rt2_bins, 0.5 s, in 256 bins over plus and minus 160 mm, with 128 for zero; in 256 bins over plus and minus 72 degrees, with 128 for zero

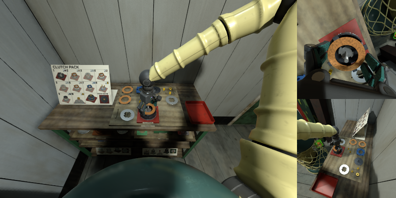R 553 -44 887, -1 0 -100, -63 78 0, 97. Base. Head -5 45. Camera 132 -8 1394, 71 -7 -71, -9 -100 0

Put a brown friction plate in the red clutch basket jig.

0 128 128 119 128 128 128 43 128 128 128 128 128
